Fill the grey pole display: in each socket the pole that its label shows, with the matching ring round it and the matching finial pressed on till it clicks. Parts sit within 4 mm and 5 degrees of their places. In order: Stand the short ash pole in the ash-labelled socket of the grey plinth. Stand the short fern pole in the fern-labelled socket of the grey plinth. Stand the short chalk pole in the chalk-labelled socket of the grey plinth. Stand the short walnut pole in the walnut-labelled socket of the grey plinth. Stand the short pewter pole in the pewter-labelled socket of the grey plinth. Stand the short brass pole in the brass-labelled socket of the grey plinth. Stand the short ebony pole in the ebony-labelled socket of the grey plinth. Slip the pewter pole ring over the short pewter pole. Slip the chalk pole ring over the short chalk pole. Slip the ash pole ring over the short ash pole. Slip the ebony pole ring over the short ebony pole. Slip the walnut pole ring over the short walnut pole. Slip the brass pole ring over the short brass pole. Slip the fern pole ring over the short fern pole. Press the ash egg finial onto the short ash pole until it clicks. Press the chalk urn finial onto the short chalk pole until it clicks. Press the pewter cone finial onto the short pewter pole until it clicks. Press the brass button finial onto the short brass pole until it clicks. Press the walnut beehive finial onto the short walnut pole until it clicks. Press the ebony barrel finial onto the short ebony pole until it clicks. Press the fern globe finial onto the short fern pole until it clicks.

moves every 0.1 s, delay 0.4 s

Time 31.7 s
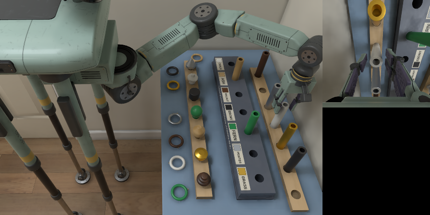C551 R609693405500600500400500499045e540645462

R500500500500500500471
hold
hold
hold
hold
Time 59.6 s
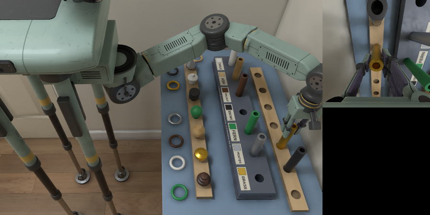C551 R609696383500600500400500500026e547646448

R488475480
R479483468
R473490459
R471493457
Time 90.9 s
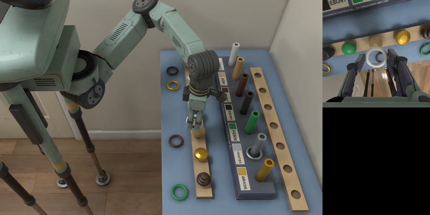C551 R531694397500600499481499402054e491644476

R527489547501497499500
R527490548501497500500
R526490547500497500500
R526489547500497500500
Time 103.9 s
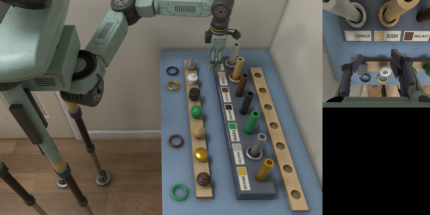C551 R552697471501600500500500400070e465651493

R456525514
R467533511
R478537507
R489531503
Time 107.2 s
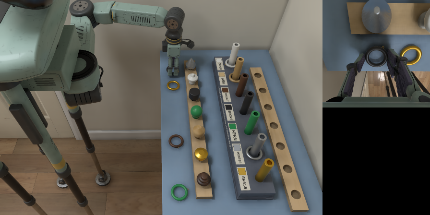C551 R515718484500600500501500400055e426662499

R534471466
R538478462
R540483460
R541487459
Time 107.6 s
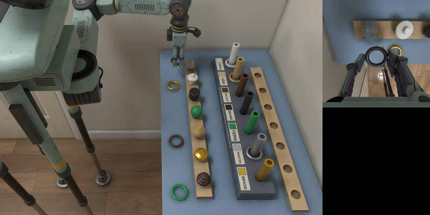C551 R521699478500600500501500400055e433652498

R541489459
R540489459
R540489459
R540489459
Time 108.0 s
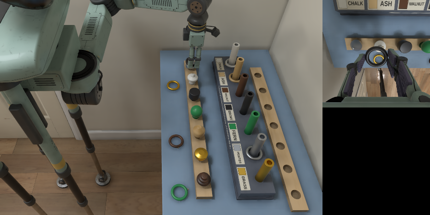C551 R535689463500600500501500400054e452644494

R541490459
R540491460
R540491459
R539494461
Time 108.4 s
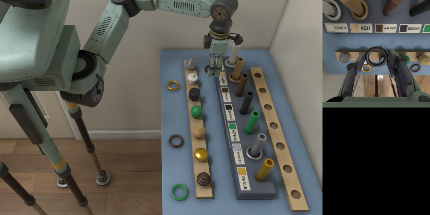C551 R552684445499600500501500400054e473639486

R535497465
R525501475
R515504486
R507504495
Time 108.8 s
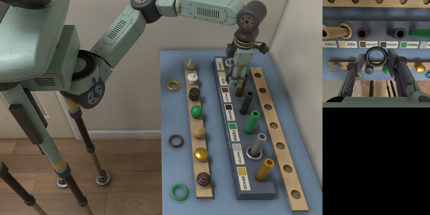C551 R569680428499600500501500400054e492637472

hold
hold
hold
R500506500
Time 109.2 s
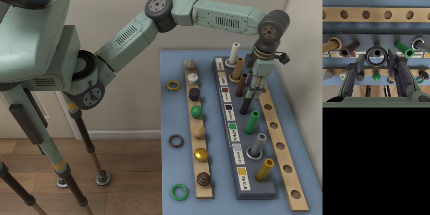C551 R579680417500600500501500400054e503637461

R500514500
R500527500
R500537501
R501543500
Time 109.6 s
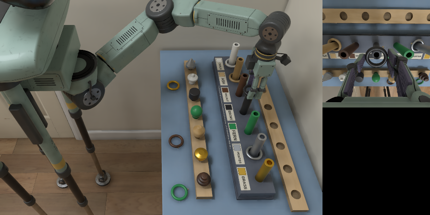C551 R580681416500600500501500400054e503637460

R500545500e503524509
R500538500
R499532500
R500520500
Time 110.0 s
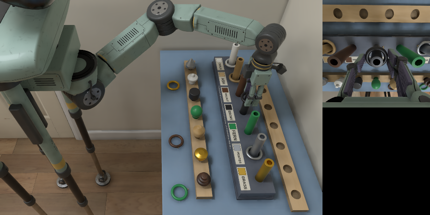C551 R580693417500600500501500400054e503642463

R500512500
R500505500
R500502500
hold
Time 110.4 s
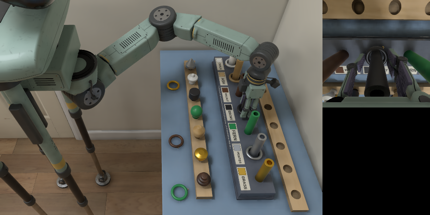C551 R580708416500600500501500400054e504650466

hold
R500500500500500500515
hold
hold
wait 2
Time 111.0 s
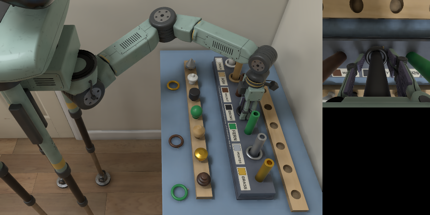C551 R580710416500600500501500400054e504651466

hold
hold
hold
R500492500
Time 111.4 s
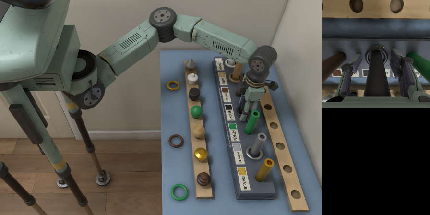C551 R580710416500600500501500400069e504651466

R500482500
R498467499
R494456499
R488453497
R481460496
R472478493
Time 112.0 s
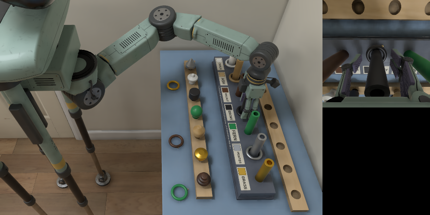C551 R580707416500600500501500400069e504650466

R464494490
R456504485
R451507481
R448508479
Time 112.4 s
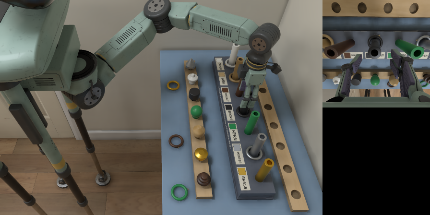C551 R574688415501600500501500400069e501641465

R448510477e486501512
R449510476e494513511
R451511476e498515509
R451515476
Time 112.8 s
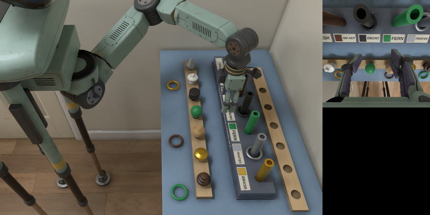C551 R558689410501600500501500400069e493638472

R454520478
R459527480
R466532483
R477536488
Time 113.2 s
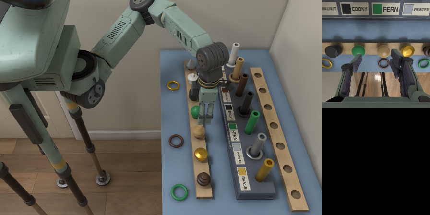C551 R535693399501600500501500400069e488640477

R484538492
R492531496
R497520498
R499509499
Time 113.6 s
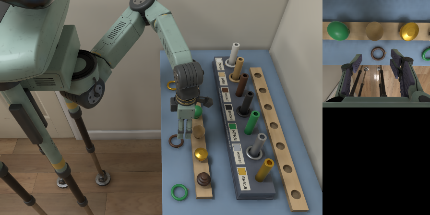C551 R519704392501600500501500400069e488641477

R500503500
hold
hold
R499505501
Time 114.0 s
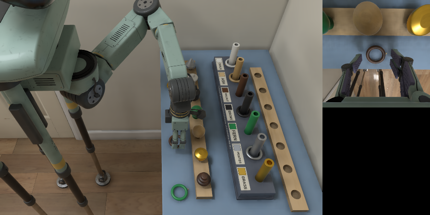C551 R516716390500600500501500400069e491645477

R497511502
R497513502
R499511501
hold
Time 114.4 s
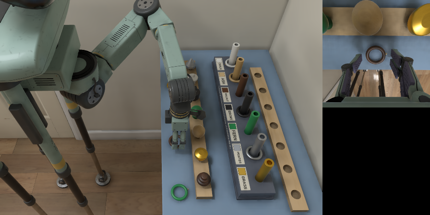C551 R516716390500600500501500400069e491646477

R500502500
hold
R500500500500500500475
hold
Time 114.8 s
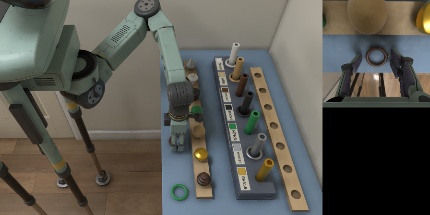C551 R515721391500600500501500400069e491648478

hold
hold
hold
hold
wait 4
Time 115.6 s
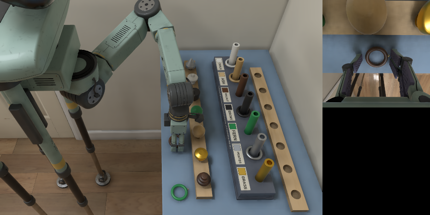C551 R515721391500600500501500400064e491648478

hold
hold
hold
hold
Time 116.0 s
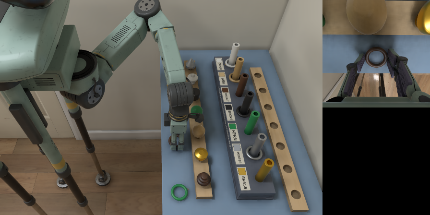C551 R515721391500600500501500400054e491648478

R500492500
R500482500e497495500
R502468501e494490500
R504457503e492485499
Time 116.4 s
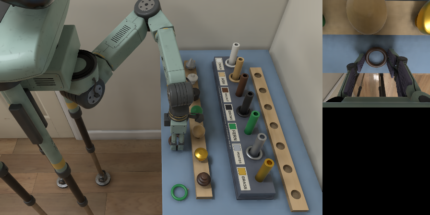C551 R515721391500600500501500400054e491648478

R510450507e490483500
R515452511
R521459516
R526464519
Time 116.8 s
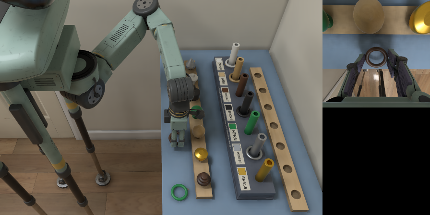C551 R515714391500600500501500400054e490646478

R532470524
R537476528
R541484531
R544489533
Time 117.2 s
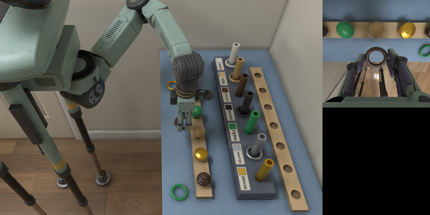C551 R521695395500600499501499400054e485640479

R545492533
R546493534
R545494534
R546494534
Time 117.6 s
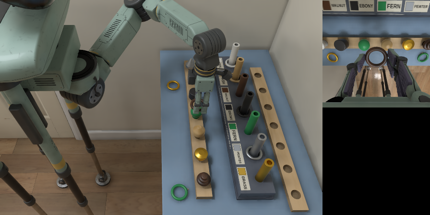C551 R536684406500600499501499400054e484639479

R546495534
R545496533
R542498532
R536501527
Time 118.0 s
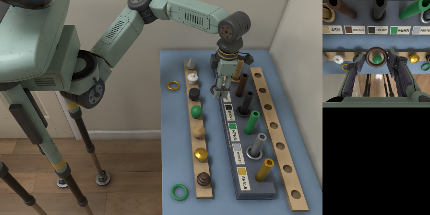C551 R554681420499600499501499400054e487640477

R526505520
R516507511
R508505505
hold
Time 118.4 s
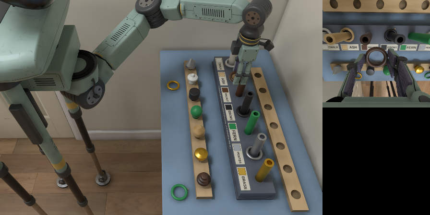C551 R572679433499600499501499400054e494642472

hold
hold
R500506500
R500513499
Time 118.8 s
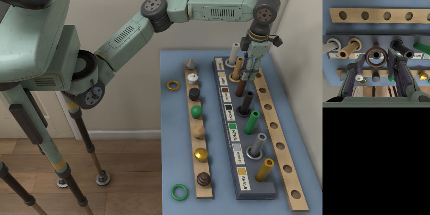C551 R580681439500600499501499400054e498643469

R501526500
R501536500
R500544501
R499544500
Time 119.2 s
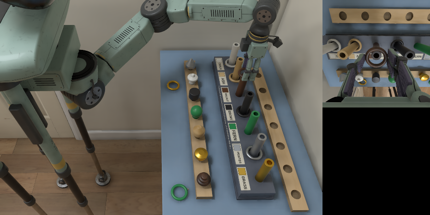C551 R580682439500600500500500400054e498643469

R500539500
R500530499
R500520500e501513503
R500513500
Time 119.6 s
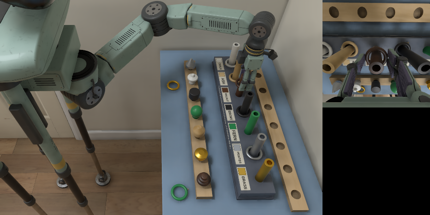C551 R580698439500600500501500400054e498649472

R500506501
hold
hold
hold
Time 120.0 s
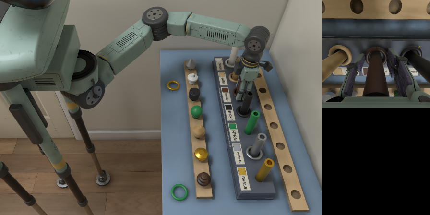C551 R580709439500600500501500400054e498656475

R500500499500500500516
hold
hold
hold
hold
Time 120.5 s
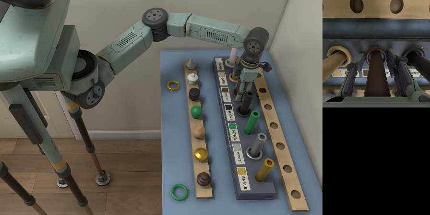C551 R580710439500600500501500400054e498657475

hold
hold
hold
R498492501
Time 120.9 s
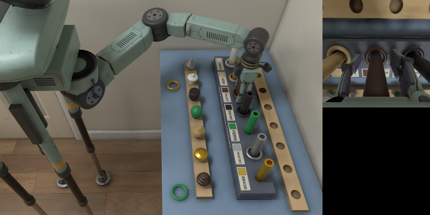C551 R580710439500600500501500400070e498657475

R494484502
R480479504
R466480507
R453485512
R448491514
R446495516500500501500
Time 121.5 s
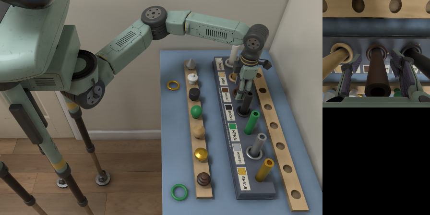C551 R578706439500600500501500400070e497656475

R446495519
R446495520
R445496520e448505519
R447499520
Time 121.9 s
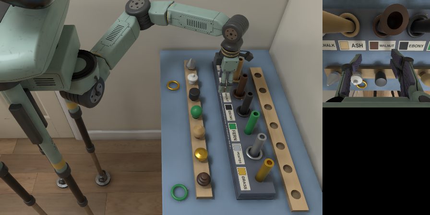C551 R559700444501600500500500400070e482652485

R448504520
R452513518
R459522515
R471531511
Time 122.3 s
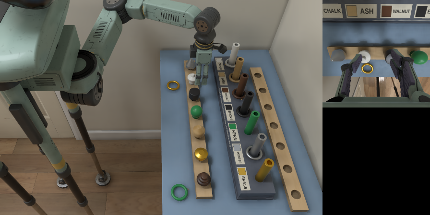C551 R537698452501600500500500400070e461652494

R482535507
R491529504
R496520502
R499510500
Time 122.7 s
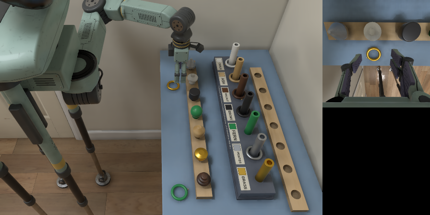C551 R520703459501600500500500400070e440657499

hold
hold
hold
R500505501
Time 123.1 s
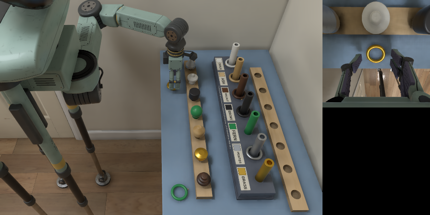C551 R515716461500600500500500400070e434664500

R499511502
R499513502
R499511501
R500507500
hold
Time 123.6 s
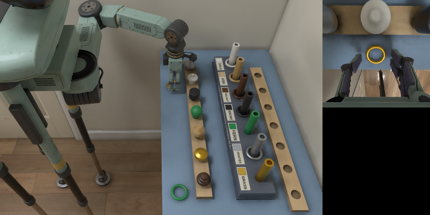C551 R515717461500600500501500400070e434664500

hold
R500499500500500500475
hold
R500500500
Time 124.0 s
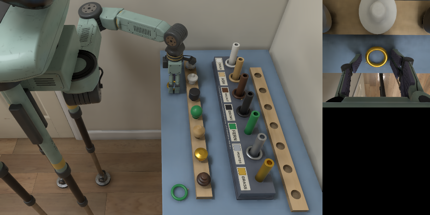C551 R515721462500600500501500400070e433666500

hold
hold
hold
hold
hold
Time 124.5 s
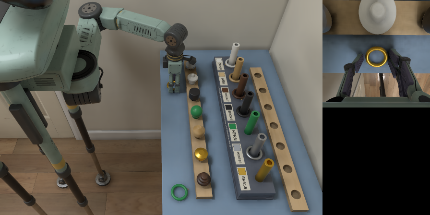C551 R515721461500600500501500400058e433666500

hold
hold
R500492499
R501482498
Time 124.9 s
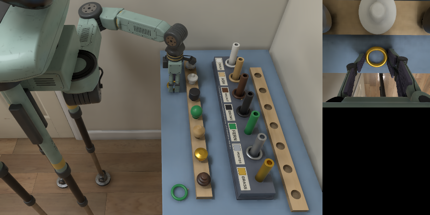C551 R515721461500600500501500400055e433666500

R504470494
R507462487
R512462476
R518464466
